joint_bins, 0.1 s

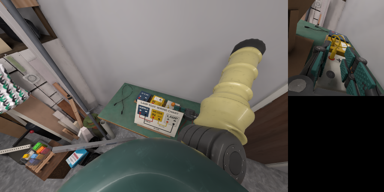R joints 128 67 -43 122 -98 87 156, 349 -528 113, 90 42 -12, 43 -90 9, 32. Torso joints 831. Base. Head -34 49. Camera 114 -49 817, 55 -36 -75, -55 -83 0

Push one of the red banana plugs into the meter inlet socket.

128 114 116 135 134 127 115 73 128 128 128 128 128 128
